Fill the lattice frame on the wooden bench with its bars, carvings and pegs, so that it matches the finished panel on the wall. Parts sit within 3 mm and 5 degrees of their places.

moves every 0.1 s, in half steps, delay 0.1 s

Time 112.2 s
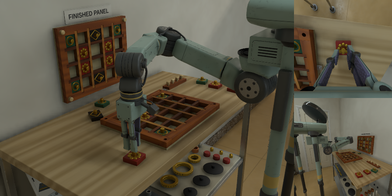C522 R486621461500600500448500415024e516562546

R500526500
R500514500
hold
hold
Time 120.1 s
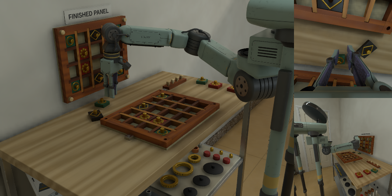C522 R458615560493600504452500412023e550571578

R446514552503496505500
R464518533
R478518516
R490512506
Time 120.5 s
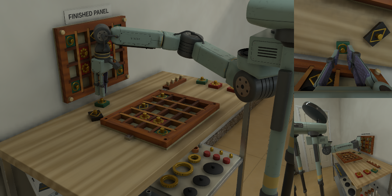C522 R448618569492600505454500411023e542572574

R498506502
hold
hold
R498512502
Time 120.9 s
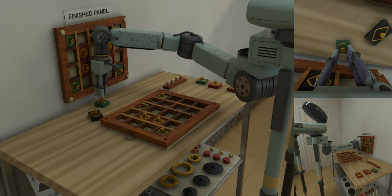C522 R448619569491599505454501411024e542573574

R498524502500502502500
R498530502
R498526502
hold
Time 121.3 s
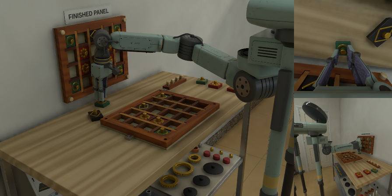C522 R447624570490599505453500412023e542575575

R500504500
hold
R500500500500500500477
hold
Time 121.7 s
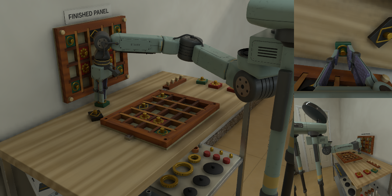C522 R447625570490599505453500412023e542576575

hold
hold
hold
hold
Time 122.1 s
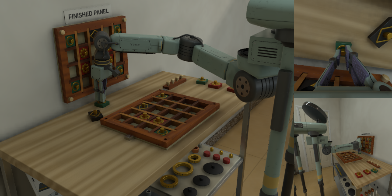C522 R447625570490599505453500412013e542576575

hold
hold
hold
hold
R500488500
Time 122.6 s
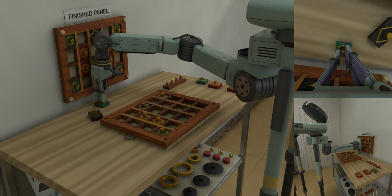C522 R447625570490599505453500412012e542576575

R500472500
R503448495
R507436487500502500500
R517448469500504500500
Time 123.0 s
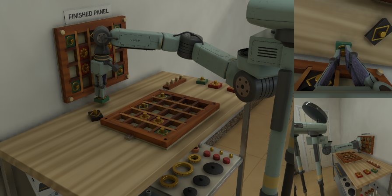C522 R447617569490599505453500412012e542573574

R526470448500506500500
R539488425500508498500
R547496408500508498500
R554500395500508500500
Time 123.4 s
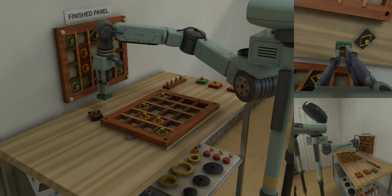C522 R454612557490599506448501414012e545568575

R553500397498510500500
R554500395498510500500e502496500
R551502401498510498500
R544508409498508500500
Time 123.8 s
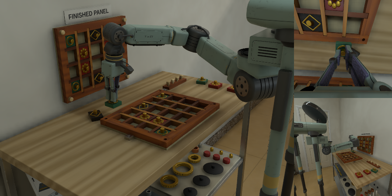C522 R465612536490599508443501418012e548566576

R536514428498508500500
R525520452
R514520474498502498500
R505514489
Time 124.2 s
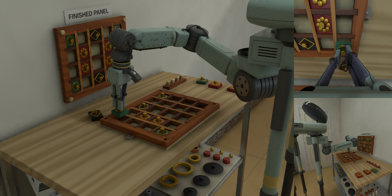C522 R472615523490599508439500421012e547566575

hold
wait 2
R500500502500498500500
R500502502500494500500
R502504502498492500500
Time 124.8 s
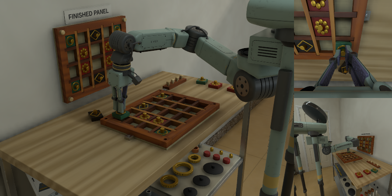C522 R472616522491599507440500420012e546566575

R502506502498490500500
R502506500498492500500
R500510500
R500512500
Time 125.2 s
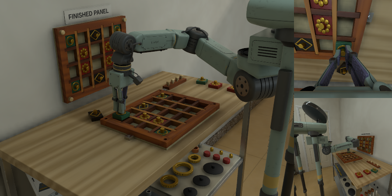C522 R472617522491599505445500417012e547568576

R500512500
R500512500
R500512500
R500512500
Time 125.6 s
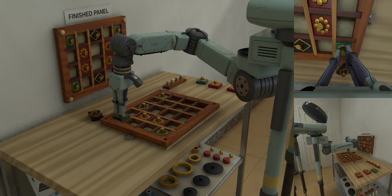C522 R472619522491599505445500417012e547569576

R500512500
R500512500
R500512500
hold
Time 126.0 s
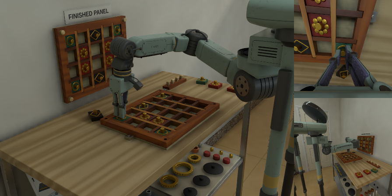C522 R472622522491599505445500417012e547570576

hold
R500502500500500500511
hold
hold
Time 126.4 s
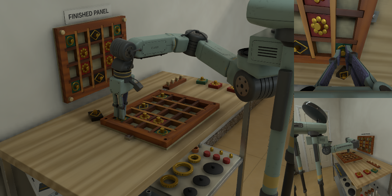C522 R472623522491599505445500417014e547571576

hold
hold
hold
R500490500
R500480500
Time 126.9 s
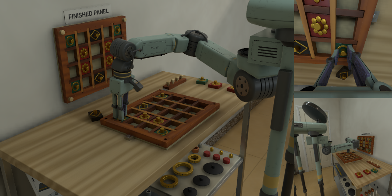C522 R472623522491599505445500417024e547571577

R493468503500504500500
R486464509502508502500
R474470515502516502500
R463484520502524500500
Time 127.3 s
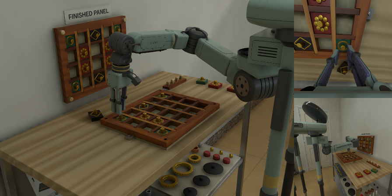C522 R470616524490599506442499419024e546568576

R453496529500530500500
R446500533502534500500
R443500535502536502500
R444498533503536503500
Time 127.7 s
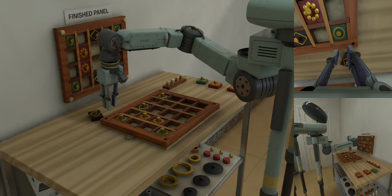C522 R460615529492599509425500434024e542566572

R443500535503536503500
R448502532503534503500
R455508527502528502500
R465514521502522502500
